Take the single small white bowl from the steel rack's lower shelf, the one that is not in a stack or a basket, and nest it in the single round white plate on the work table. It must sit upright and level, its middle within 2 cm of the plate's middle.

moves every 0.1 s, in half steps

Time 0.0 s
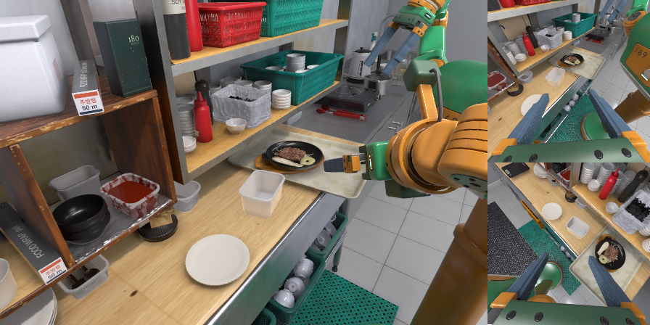C531 R581548435447585497488496599080e618528477 L542560347495555584599494510080e579549297

R484494510499504503494 L470490498506498498500
R468482517497504503500
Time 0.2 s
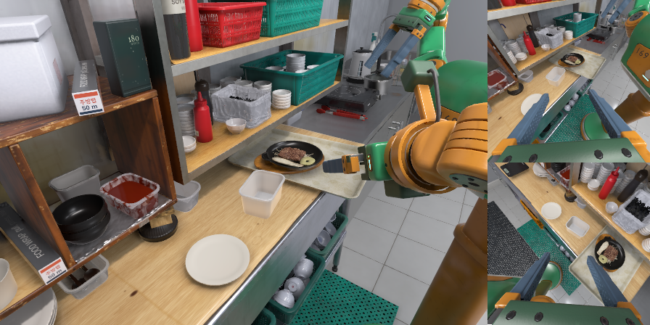C531 R581546435447585496489498599074e618528477 L544559347497555584600495507080e579549297

R446502527501504504494
R421522541506506506500
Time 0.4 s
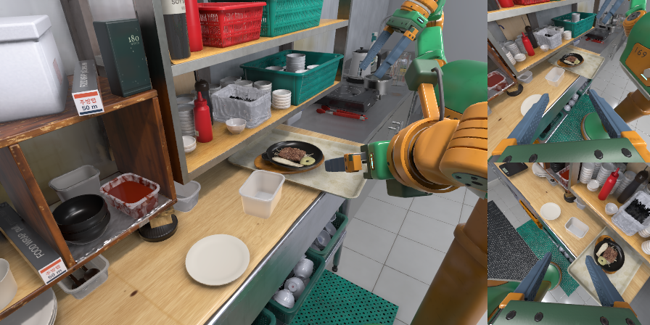C531 R576549437448585497488496599068e616529478 L544559347497555584600495506080e579549297

R401528552510506509494
R389530560513506513500
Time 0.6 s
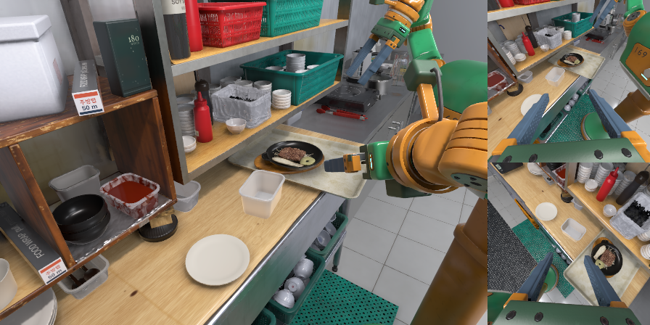C531 R568554440448585499488494599062e611531480 L544559347497555584600495506080e579549297

R384528562513506515494
R382528558513506515500e508518506
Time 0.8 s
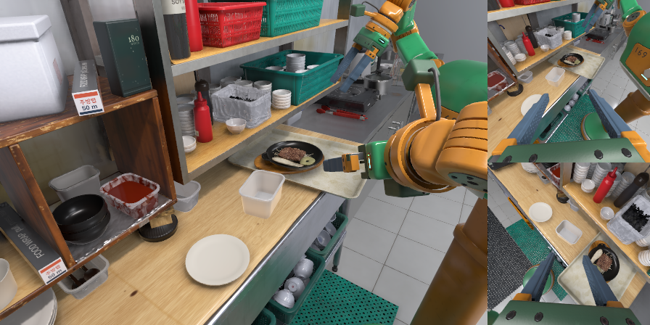C531 R562558444447585501487491599056e604536483 L543559347497555584600495506080e579549297

R384528556513504515494e509516503
R388528555514504516500e498528507
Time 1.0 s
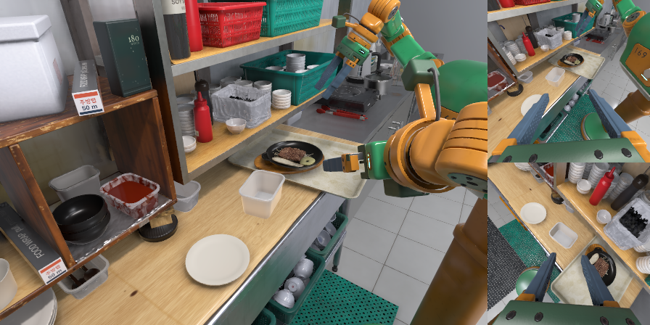C531 R552563448447585504487488598050e601538484 L543559347497554584600495506080e579549297

R388528550513502515494e482542510
R389530546512500511500e489526504
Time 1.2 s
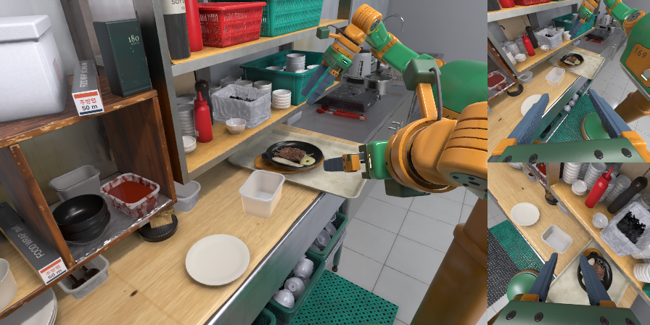C531 R541570453445583507487483598044e595545485 L543559347497554584600495507080e579549297

R391532541511500509494e503506501
R391534541509502508500e509496501
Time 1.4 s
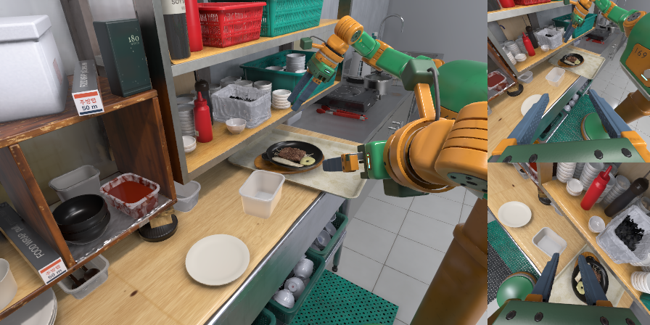C531 R532576457445582511487478597038e590549484 L543559347497554584600495507080e579549297

R388536542504504507496
R386538543502506506500
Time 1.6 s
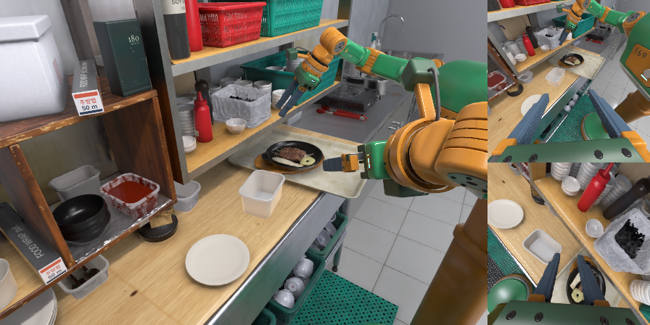C531 R523581461444582514487475596034e586554483 L543559347497554584600495507080e579549297

R387542546502508506500
R396544548499510504500
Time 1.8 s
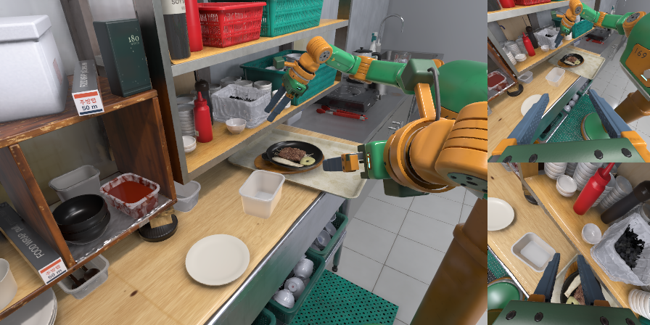C531 R515586464444581517486471595034e581559481 L543559347497554584600495507080e579549297

R410544551497512503500
R425542553494514502500
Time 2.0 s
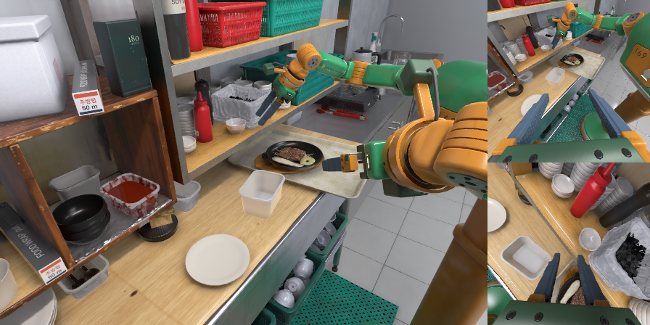C531 R509589467443580519486468594034e577562479 L543559347497554584600495507080e579549297

R439538550494516500500
R452530546
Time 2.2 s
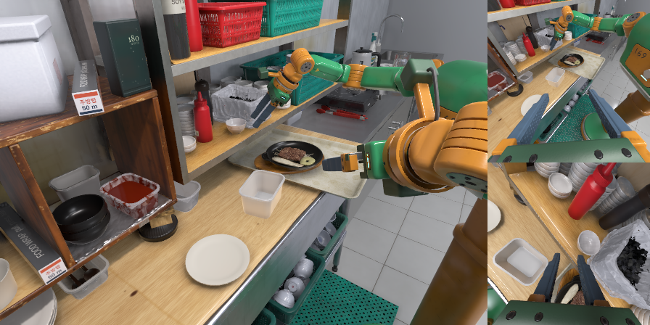C531 R506591468443580519487468594034e575564477 L543559347497554584600495506080e579549297

R465524541
hold
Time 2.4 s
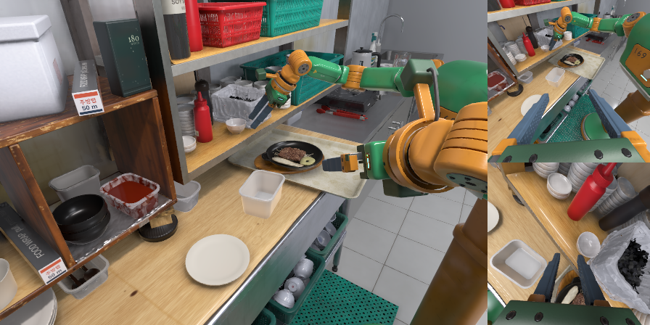C531 R504592468442579519487468594034e574565477 L543559347497554584600495506080e579549297

hold
hold
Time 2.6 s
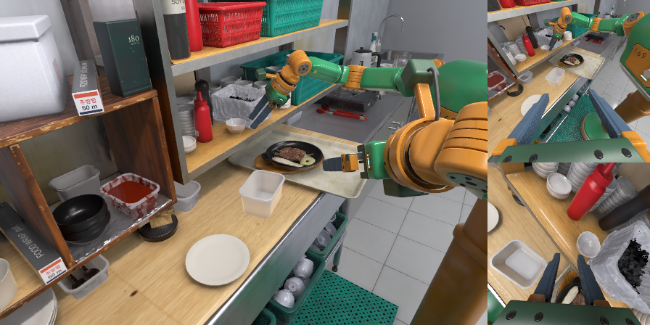C531 R504592469442579519487468594034e574565477 L543559347497554584600495506080e579549297

R463526553490518495500
R450540570
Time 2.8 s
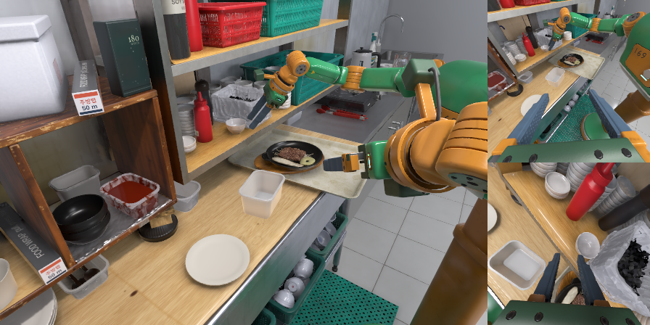C531 R502593470442579519487468594034e573565476 L543559347497554584600495506080e579549297

R443556580489520493500
R445572588490524491500
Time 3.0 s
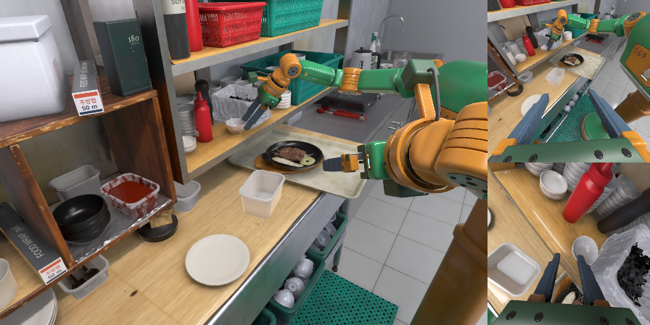C531 R497595473442579519486467594034e571566474 L543559347497554584600495507080e579549297

R455580587490526491500
R468584587490528489500
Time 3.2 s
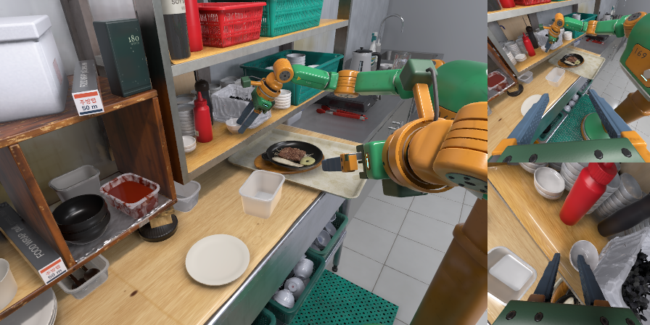C531 R493599475442579520486467593034e567567471 L543559347497554584600495507080e579549297

R482582586
R490578584489530487500
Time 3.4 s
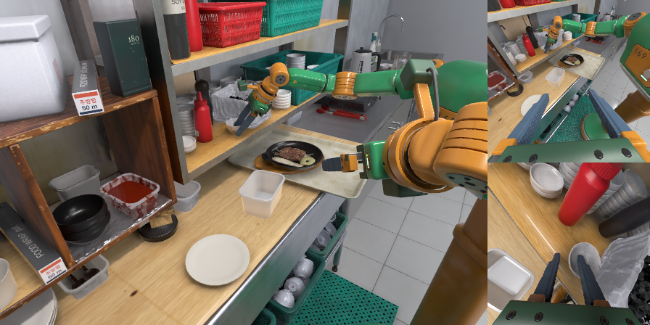C531 R491601476442579520486467593034e566568469 L543559347497554584600495506080e579549297

R500570580
hold
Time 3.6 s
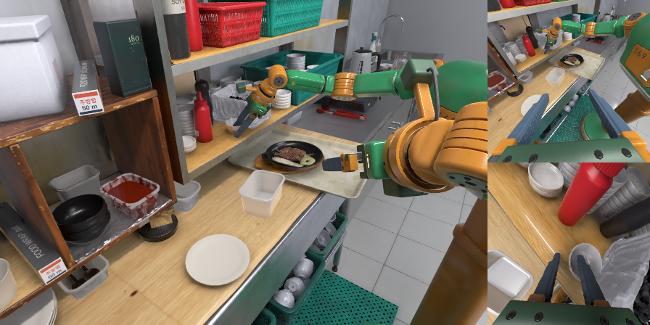C531 R490602476443579520487467593034e565568468 L543559347497554584600495506080e579549297

L475494494
R507556578490530489466
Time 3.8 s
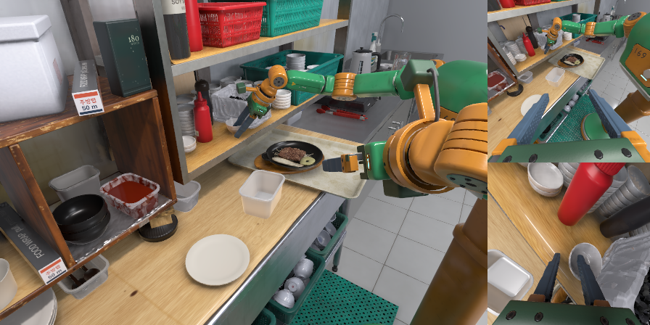C531 R490602476443579520487467594034e565568468 L543559347497554584600495506080e579549297

hold
R505554577489528487500
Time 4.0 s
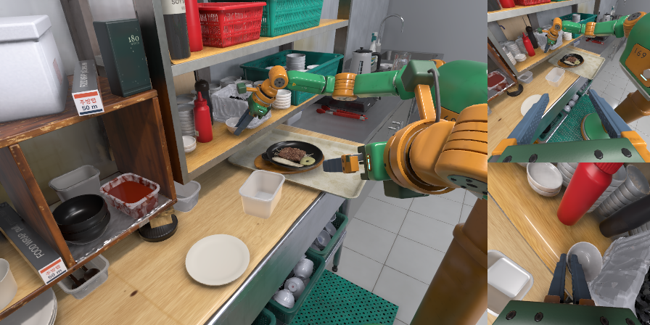C531 R490602476442579520488467594007e565569469 L543559347497554584600495506080e579550297

R505554577
R505554577
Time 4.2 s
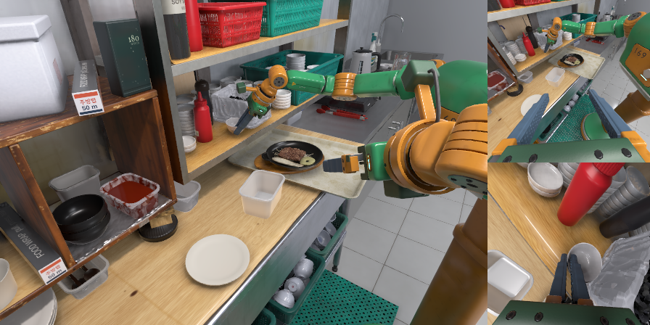C531 R490602476442579520487467594006e565568469 L543559347497554584600495506080e579550297

R508546573
R510532566490528489500
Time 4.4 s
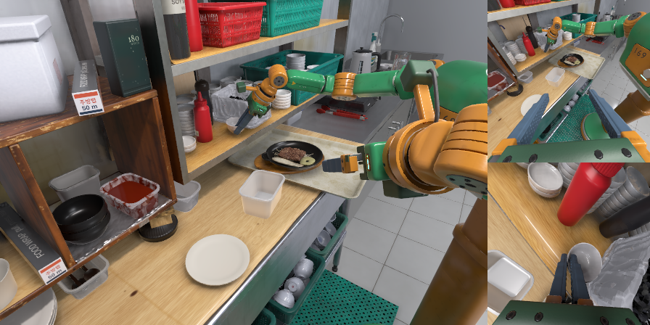C531 R490601476442579520487467594006e565568469 L543559347497554584600495506080e579549297

R520512546490524491500
R529498530490522491500
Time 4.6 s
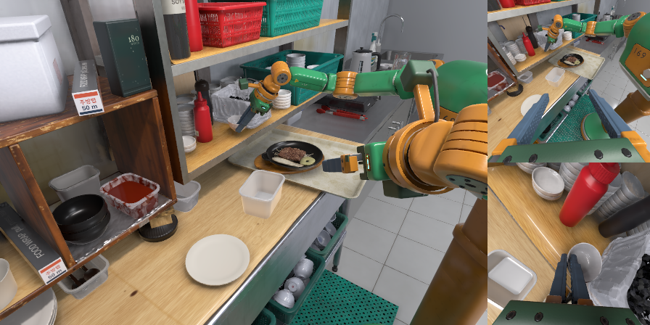C531 R493598473442579520488468594006e566568470 L543559347497554584600495506080e579549297

R522506535
R506518549493520492500
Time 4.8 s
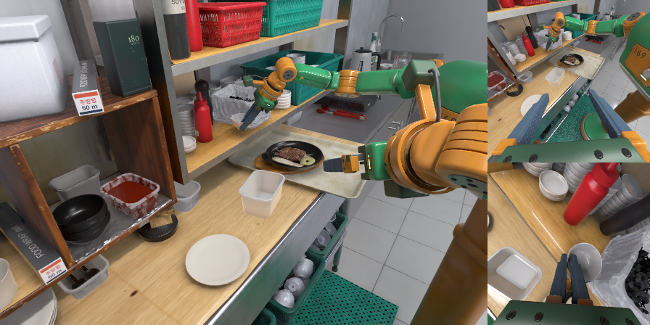C531 R495596471443580520488468594006e568567472 L543559347497554584600495506080e579550297

hold
L472492497
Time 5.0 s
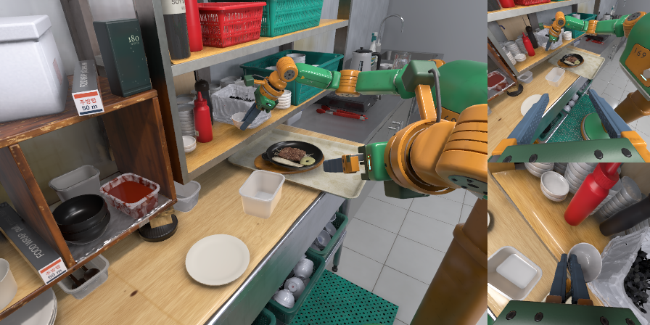C531 R496596471442579520487467594006e568567472 L543559347497554584600495506080e579549297

hold
hold
R493534561
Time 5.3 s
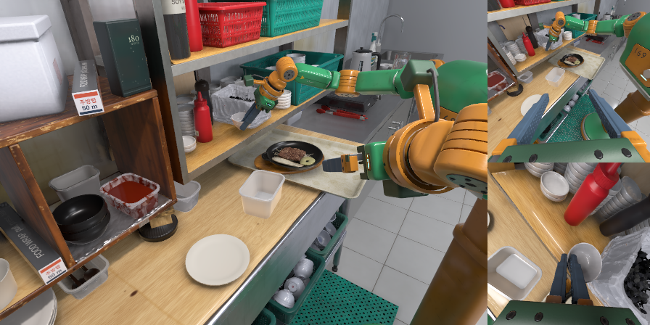C531 R496596471442579520487467594006e568567472 L543559347497554584600495506080e579549297

R492536564
hold
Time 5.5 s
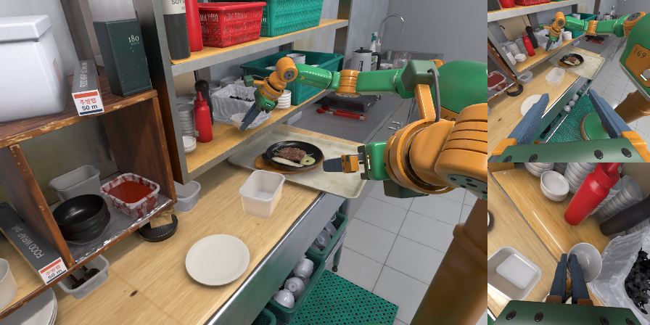C531 R496596471442579520487467594006e568567472 L543559347497554584600495506080e579549297

R492532564
hold
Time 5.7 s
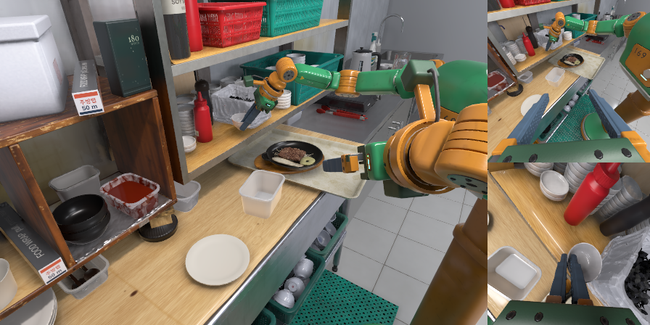C531 R495596471442579520487467594006e568567472 L543559347497554584600495506080e579549297

hold
R508524542492520494500
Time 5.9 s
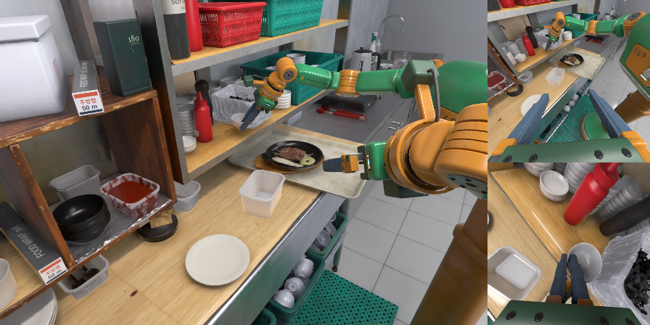C531 R496596471442579520487467594006e568567472 L543559347497554584600495506080e579549297

R521520518494516494500
R524518490495504491500
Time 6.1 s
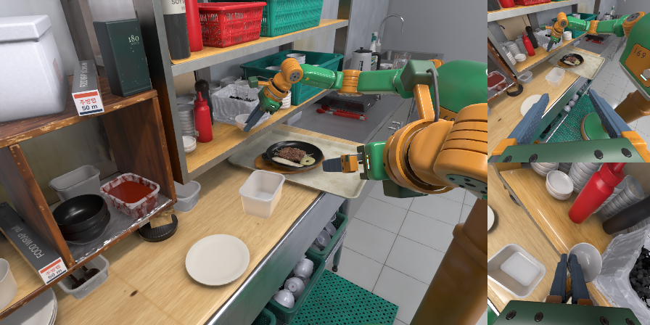C531 R499597468442579519487467594006e571567474 L543559347497554584600495506080e579550297

R516520467497492491500
R494532451496484487500
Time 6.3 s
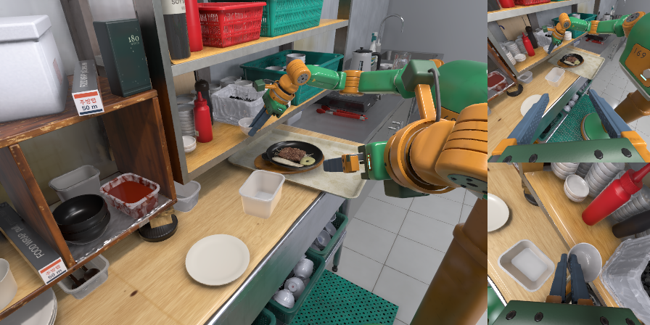C531 R503597458442580514476466591006e572567474 L543559347497554584600495506080e579549297

R471542446495480485500
R453546448494480483500
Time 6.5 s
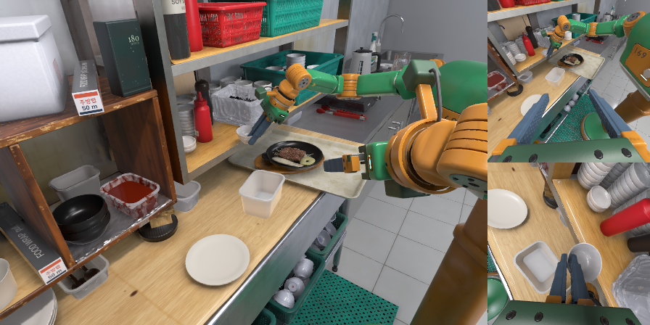C531 R501599447443582507462466586006e569569471 L543559347497554584600495507080e579549297

R445550455494482481500
R444550458494484481500
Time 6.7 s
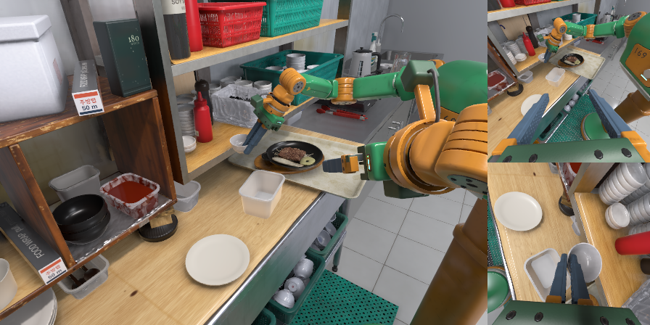C531 R498601438444583501452467581006e564571466 L543559347497554584600495507080e579549297

R445550462493486479500
R447550463491486480500
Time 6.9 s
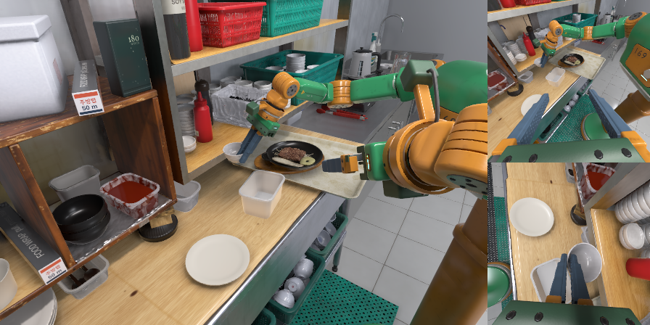C531 R494602425447585492438469572006e559571460 L543559347497554584600495507080e579549297

R447552463490486478500
R447556467490488478500
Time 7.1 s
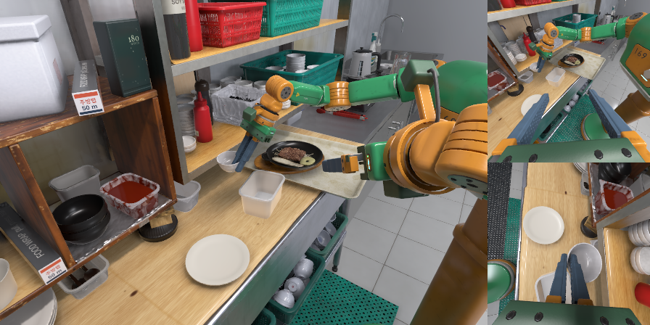C531 R492603415451585483428471563006e555571454 L543559347497554584600495507080e579549297

R446560472492490477500
R446566478494500477500
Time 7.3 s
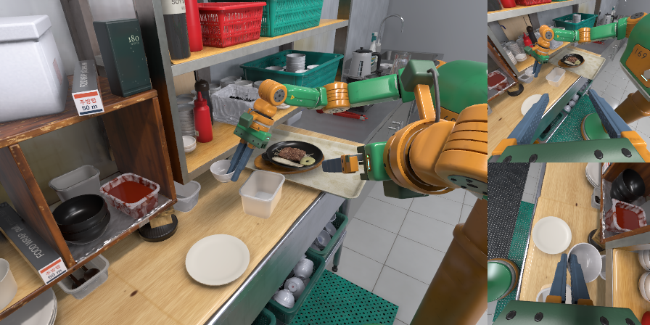C531 R490603407453585477422472556006e552569447 L543559347497554584600495507080e579549297

R445570487499510477500 L478492497
R446572503
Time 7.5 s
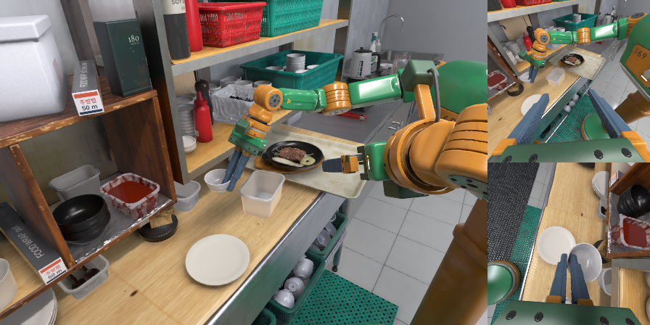C531 R487603394455585472418473551006e549567439 L543559347497554584600495507080e579549297

R448576520505524477500
R449576536
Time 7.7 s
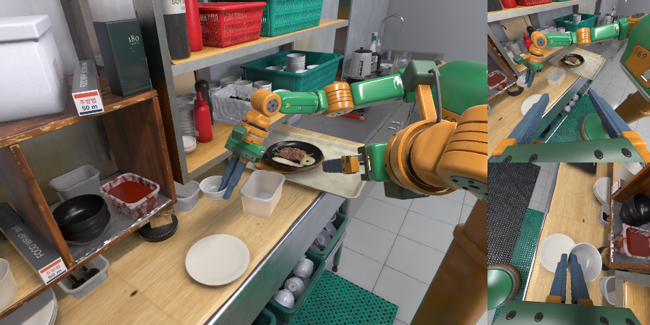C531 R485603387454584471419474552006e548565432 L543559347497554584600495507080e580549297

R451576550
R455576568509524476500
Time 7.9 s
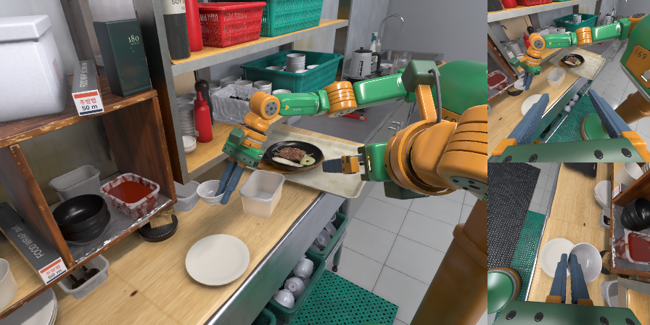C531 R484603384454584471419474552006e547563427 L543559347497554584600495507080e580549297

R460576581
hold
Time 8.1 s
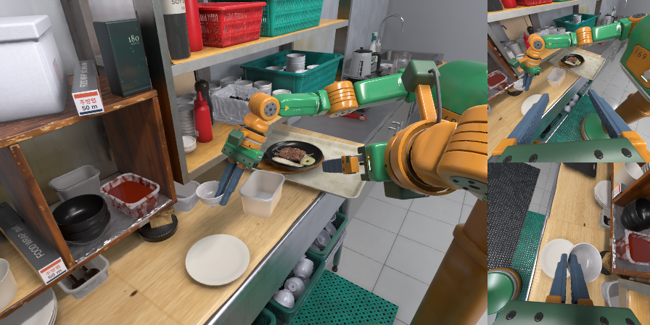C531 R484603383454584471419474553006e547563426 L543559347497554584600495507080e580549297

R462574587511522477500
L478494499
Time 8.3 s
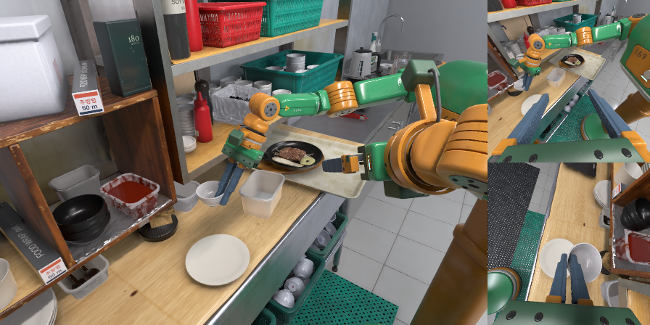C531 R484603383454584471419473553006e547563426 L543559347497554584600495507080e580549297

hold
R463574584
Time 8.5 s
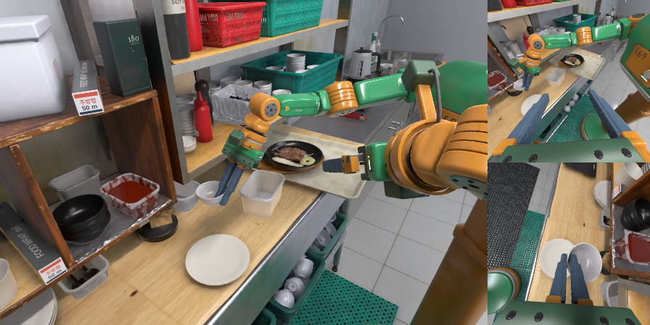C531 R484603383454584471419473553006e548563426 L543559347497554584600495507080e580549297

R463580584 L478500497
R462590587e502538537 L478512499e559516463
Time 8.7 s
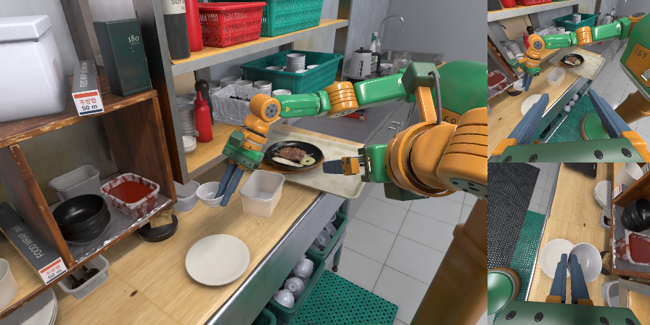C531 R484604383454584471419473552006e548563426 L543559347497554584600495507080e580550296

R461602585509522476500e502554537 L478526499e557530464
R461614585e502566537 L478536499e557544464
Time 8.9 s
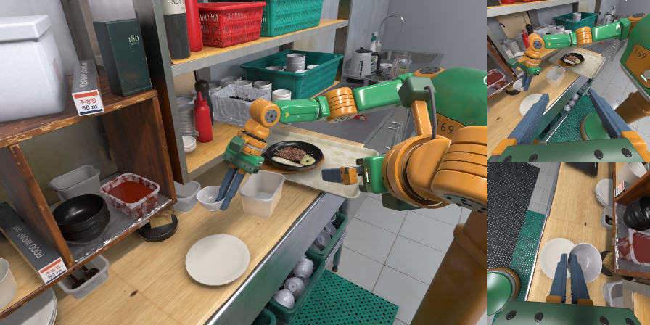C531 R484607383453583471419473552006e548567426 L543564347497554584600495507080e580553296

R462622582e504570537 L480546496502500499500e559550463
R465632579509522476500e504574537 L482554496e561554461
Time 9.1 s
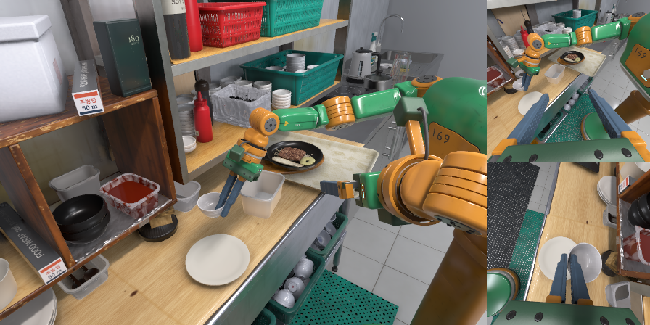C531 R484613383453583471419473553006e548572426 L543570347497554584600495507080e580558296

R467626577e504570537 L482548496e561550463
R467618577e504566537 L482544498e561546463
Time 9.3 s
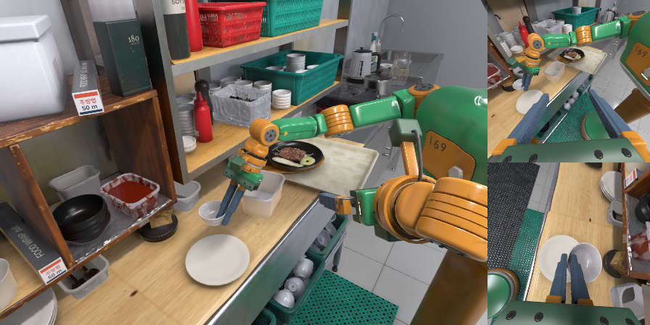C531 R484619383454584471419474553006e548578426 L543575347497554584600495507080e580563296

R466612575509520478500e503564535 L484540497e559546463
R465608573508520478500e503562535 L484540497e559546463
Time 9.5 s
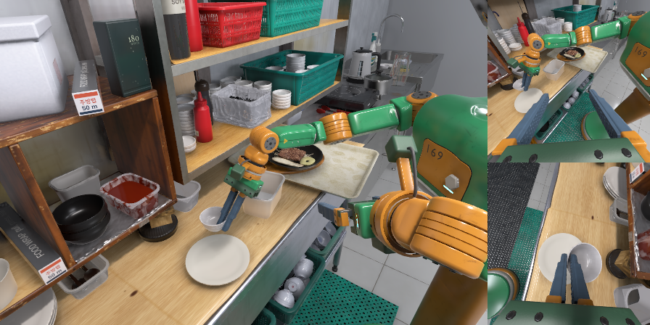C531 R484623383454584471419474553006e548582426 L543579347497554584600495507080e581568296

R465606571e503560535 L484538495e560542465
R467608570508520478500e503562535 L485540494501500502500e560542465
